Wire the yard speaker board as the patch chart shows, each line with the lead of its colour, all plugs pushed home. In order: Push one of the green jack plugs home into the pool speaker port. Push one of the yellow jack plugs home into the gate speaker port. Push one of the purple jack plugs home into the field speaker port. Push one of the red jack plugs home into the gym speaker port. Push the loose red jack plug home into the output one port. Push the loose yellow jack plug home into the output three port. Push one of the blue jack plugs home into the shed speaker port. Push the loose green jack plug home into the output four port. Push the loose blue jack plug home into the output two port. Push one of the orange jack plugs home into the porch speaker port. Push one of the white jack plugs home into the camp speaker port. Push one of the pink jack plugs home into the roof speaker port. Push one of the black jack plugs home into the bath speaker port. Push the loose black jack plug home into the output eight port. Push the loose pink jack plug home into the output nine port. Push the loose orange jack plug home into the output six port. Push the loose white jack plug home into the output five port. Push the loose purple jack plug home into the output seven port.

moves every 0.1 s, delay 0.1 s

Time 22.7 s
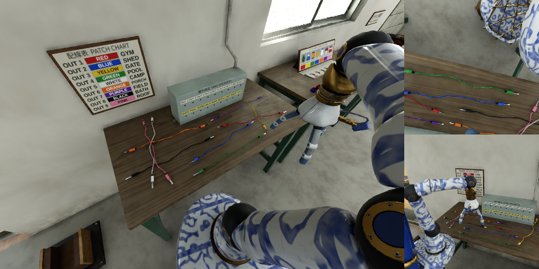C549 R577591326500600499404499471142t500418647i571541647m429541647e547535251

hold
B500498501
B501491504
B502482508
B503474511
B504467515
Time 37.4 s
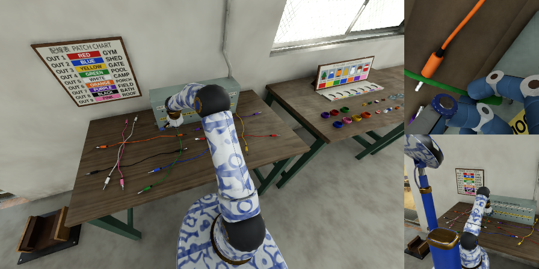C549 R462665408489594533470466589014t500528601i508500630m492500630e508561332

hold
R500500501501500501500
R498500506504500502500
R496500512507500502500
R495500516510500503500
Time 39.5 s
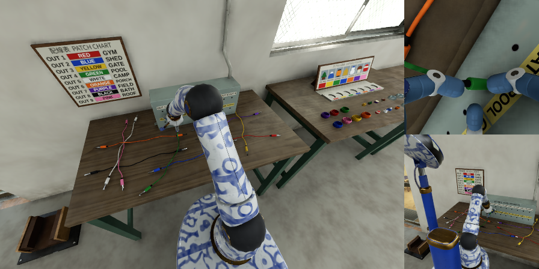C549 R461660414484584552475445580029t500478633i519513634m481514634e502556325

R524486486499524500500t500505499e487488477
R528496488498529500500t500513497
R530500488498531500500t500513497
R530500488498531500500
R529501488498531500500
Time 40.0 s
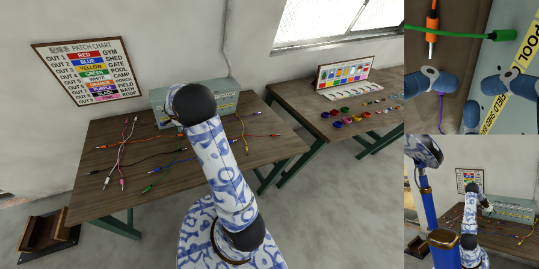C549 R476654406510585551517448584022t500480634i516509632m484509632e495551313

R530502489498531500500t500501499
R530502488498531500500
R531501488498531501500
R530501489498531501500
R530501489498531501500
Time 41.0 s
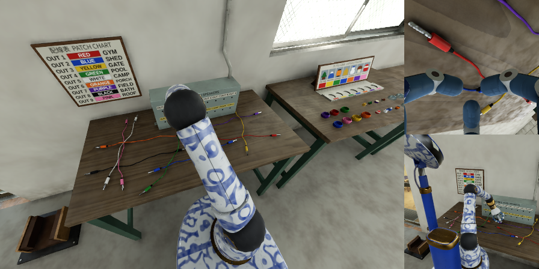C549 R511655393545589509587454518021t500482632i516509632m484509632e493556319

R531501490500530502500
R532501489500530501500
R532501489500530501500
R532501489500530502500
R532501489500530502500
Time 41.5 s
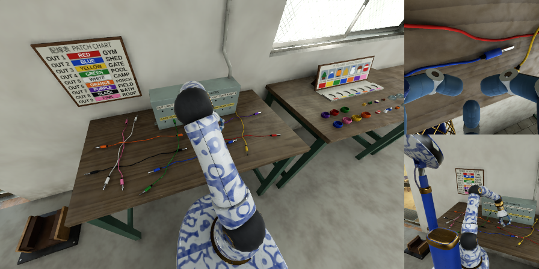C549 R528656386541590484584456467021t500482632i516509632m484509632e499559325

R533501489501530502500
R532501489501530501500e521502511
R533501488501530501500
R533501489501530501500
R532501488501530501500
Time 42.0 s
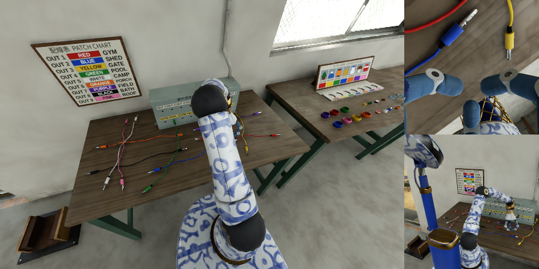C549 R545657379523591467553460425021t500482632i516509632m484509632e509560332

R532502488502530501500
R531507489502528501500
R527513490501525501500
R517519493501516500500
R507521497501506500500
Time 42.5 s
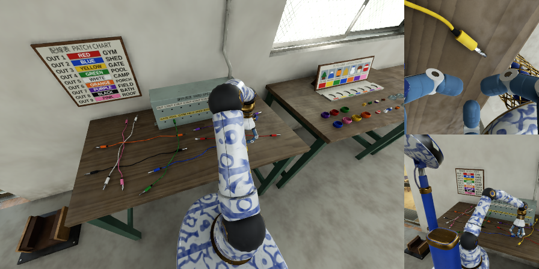C549 R560661373503593462509462408021t500482632i516509632m484509632e519564337

R501514499500501500500
hold
hold
hold
Rt500508507
Rt500514501
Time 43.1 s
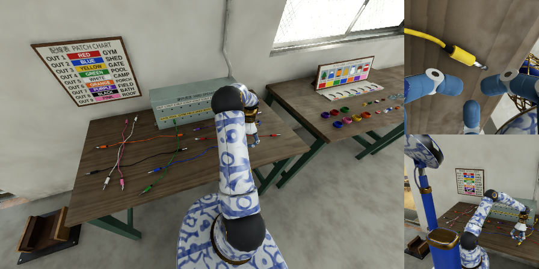C549 R561666373502593462507462408021t500482633i516509632m484509632e520566338

Rt500519491
Rt500522487
Rt500520485
Rt500518483
Rt500516482
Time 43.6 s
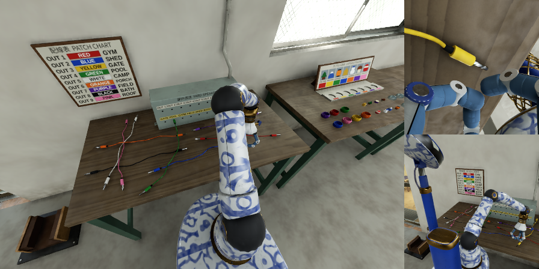C549 R561666373502593462507462408016t500511622i516509632m484509632e520566338

Rt500515482
hold
hold
R504504506500502500500
R507508513500503500500
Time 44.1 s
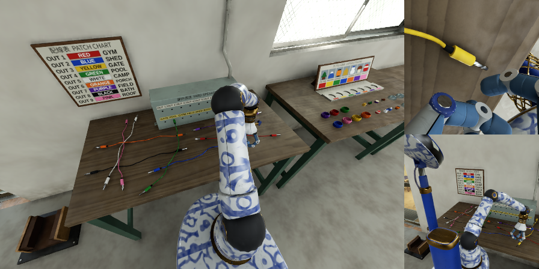C549 R561666373502593463507462408027t500528602i516509632m484509632e520567339

R509511516501504500500
R509512516501504499500t500500501
R507513513501503499500
R504514509501502500500
R502513505
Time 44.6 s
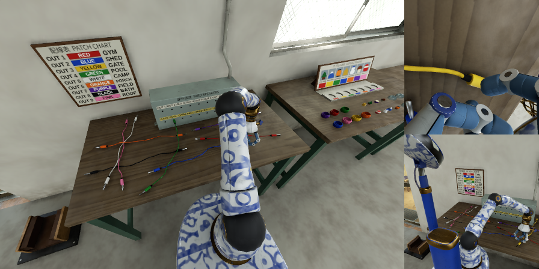C549 R565673381501593463500463407028t500528602i516509632m484509632e525576345

R501511502t500500498
R500506500
R500502499
hold
hold
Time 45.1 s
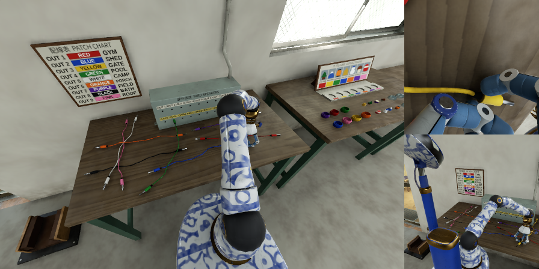C549 R566677382500593463500463407028t500528600i516509632m484509632e525578346

Rt500500501i493496502m508496502
Rt500500502i490494497m510494497
Ri490494496m511494496
Ri489493493m511493493
Ri488494492m512494491
Rt500500498i488496491m513495490
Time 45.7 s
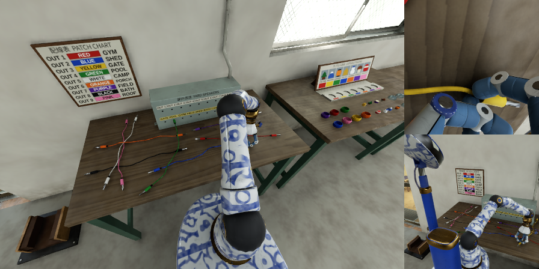C549 R566677382500593463500463407015t500528602i509502631m492502631e525577346

Ri488498492m512498491
Ri489500493
hold
hold
R500489500
R500479498
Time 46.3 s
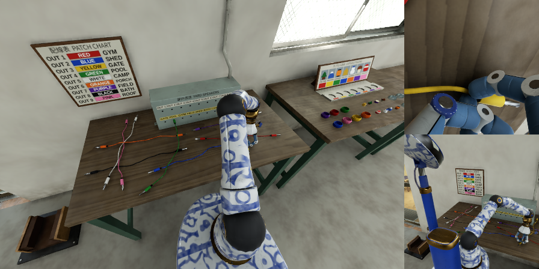C549 R566676382500593463500463407014t500528600i509501631m492501631e525576345

R499473488500498500500
R499473477500495500500
R498479463499492500500
R496486452499489500500
R490490448499485500500
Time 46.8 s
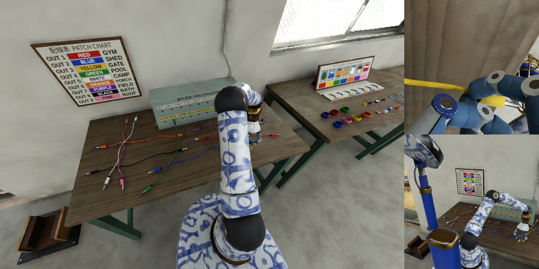C549 R565664372503593464506464407014t500528600i509501630m492500630e521565338

R483492450499482500500
R473494462499478500500
R464496474499474500500
R460497482499472499500
R459498485499473499500
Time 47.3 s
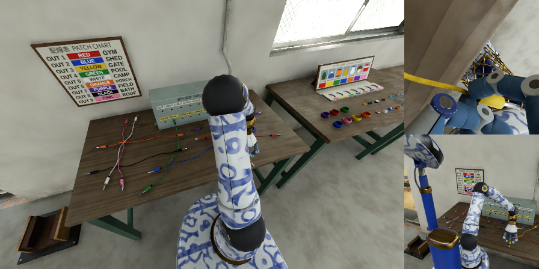C549 R552660349518593468544464418014t500528600i509500630m492500630e510545314

R458498486499473500500
R458498487499473500500
R459498486499473500500
R459498486499473500500
R459498486500474500500
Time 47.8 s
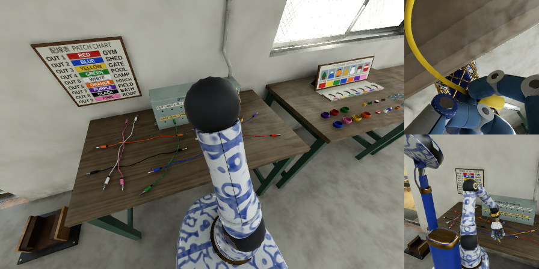C549 R530659341532593481579462452014t500528600i509500630m492500630e505539298

R458498486500474501500
R458498486499474501500
R458499487500473500500
R458499487500473500500
R457498486500474501500
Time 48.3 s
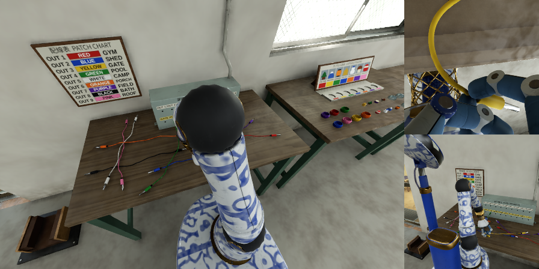C549 R507658334538592499592462497014t500528600i509500630m492500630e504536287

R457498486499474501500
R456499486499473500500
R456499487500473500500
R456499487500473501500
R457499486500473501500
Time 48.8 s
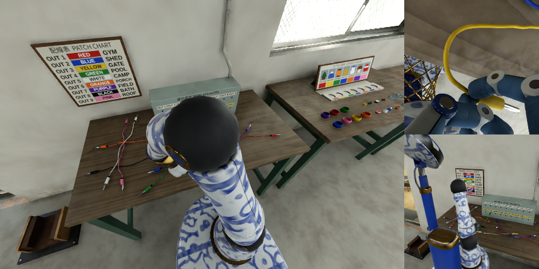C549 R483657328534592518582462543014t500528600i509500630m492500630e500536281

R457499486500473500500
R457498487500474500500
R458498490500473501500
R463500499499473501500
R469501512498473501500
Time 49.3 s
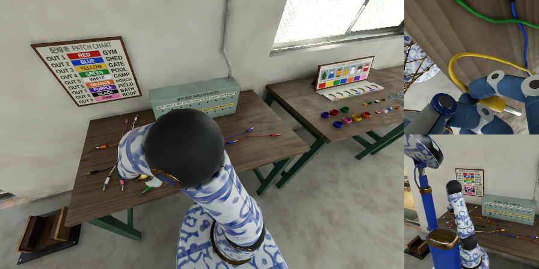C549 R459657322521593532550462578014t500528600i509501630m492500630e495538278

R479503530498474501500
R490504544498476501500
R498505552498479500500
R502505555498481500500
R503505556499482500500
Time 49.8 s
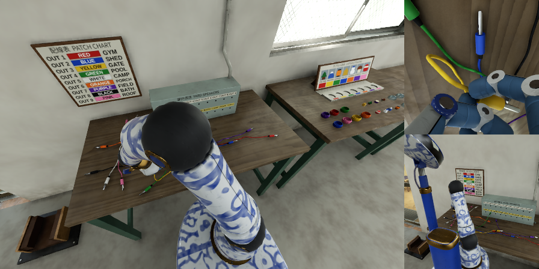C549 R451659339507594533514466593014t500528600i509501630m492500630e493540286

R505505556500483500500
R505506555501484501500
R505506555502484501500
R505506555503485501500
R504505554504486502500
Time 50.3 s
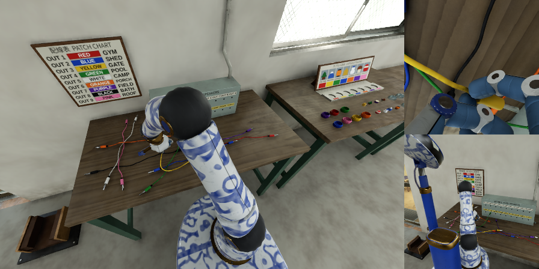C549 R452663371495594533480467592014t500528600i509501630m492500630e495548309

R502505549503489502500
R499504543503493502500
R497503534502496501500
R496502524e504513518
R498501513
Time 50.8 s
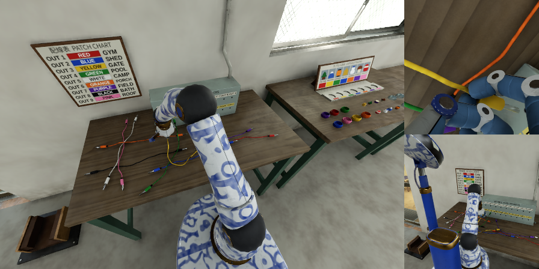C549 R451666394487593534467463587014t500528600i509501630m492500630e499556323

hold
hold
hold
hold
R500499502497500499500
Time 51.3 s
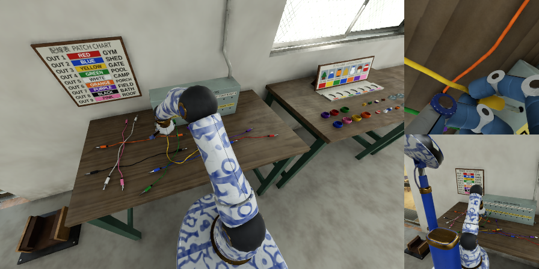C549 R450666396487593535467463587014t500528600i509501630m492500630e499557324

R499497504494500498500
R499496506492500497500
R499495506491500497500
R499496507491501497500
R500497506492501497500
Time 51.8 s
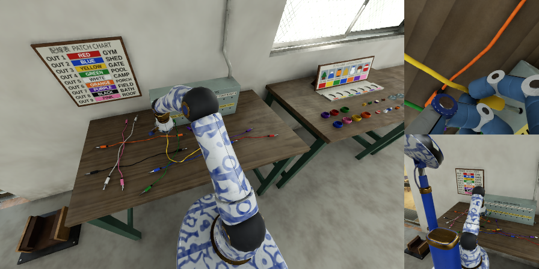C549 R450664398491597522466476591014t500528600i509501630m492500630e500563330

R500500506
R501503508499500500500
R502504508
R501502507
R499500505
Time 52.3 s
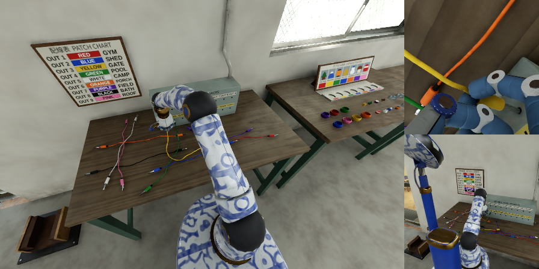C549 R450665402493598517466482592014t500528600i509501630m492500630e500568334

R497499504
R498499502
R499499501
hold
hold
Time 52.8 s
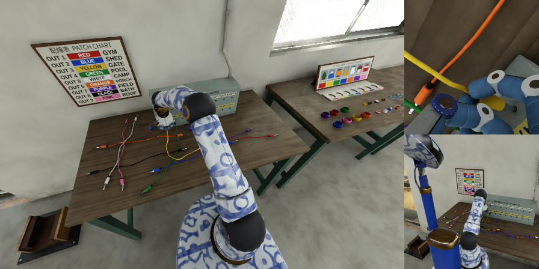C549 R449665403493598517466482592014t500528600i509501630m492500630e499569334

hold
R499500503503500501500
R498500506506500502500
R498499508508500503500
R497499510509500504500
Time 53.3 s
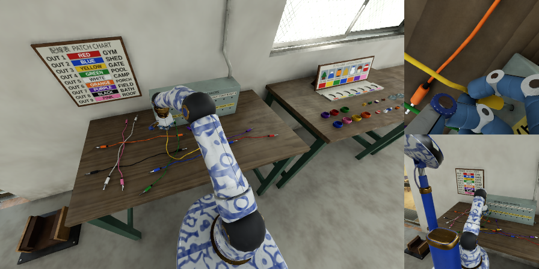C549 R449665405492597523466476591015t500528600i509499629m492498629e499567333

R497500510509500504500
R497500509509500503500
R496500511509501503500
R496500513509501504500
R496500513509500504500t500499499i491505498
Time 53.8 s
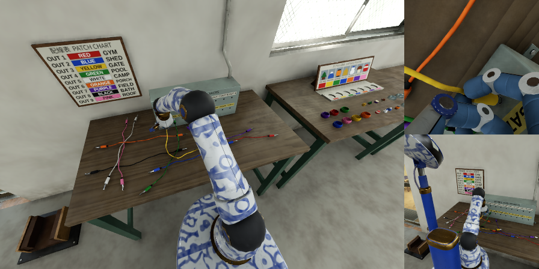C549 R447665409486592538469460586017t500528600i509494627m492493626e497564330

R495500514509500503500i491506498
R495501513509500503500
R496500511508500503500t500500501
R496500510
Rt500501502i492506500m507506499
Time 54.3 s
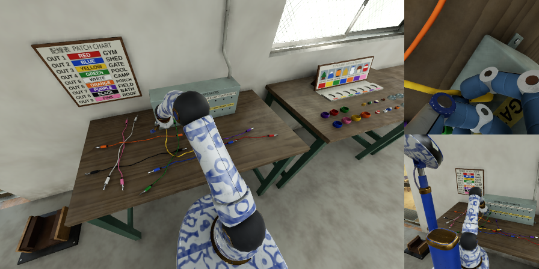C549 R446665413482584551472446579018t500528600i509492625m493491624e493563327

hold
hold
R499501503t500489514i498513509m501514509
R500501499t500462530i504519511m494520512
R500501497t500459528i510523511m488524512
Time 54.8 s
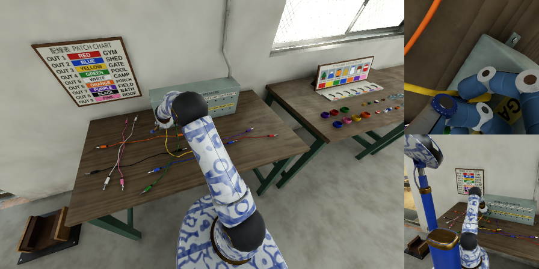C549 R446665412481584551472445579015t500523608i509492626m492492625e493562326

R500499498t500465519i512524508m488524508
R500493498t500471513m490522505
R506486493499499499500t500471512i501502499m499503499
R521479494496493495500t500476508i497495497m503495497
R540477497492487491500t500489503i496493497m505492497
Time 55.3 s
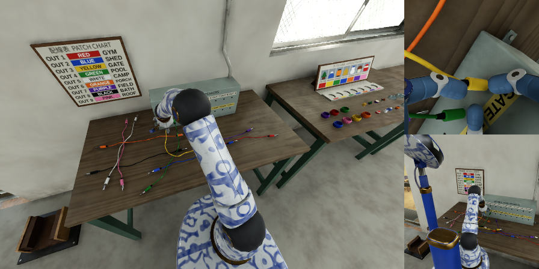C549 R449659409481585550469447579032t500477634i519515635m480516635e500556324

R554485502491481490500t500505499
R560495506491476491500t500511497
R560505510492475496500t500510498
R553512511494476502500t500506499
R534518508496484503500
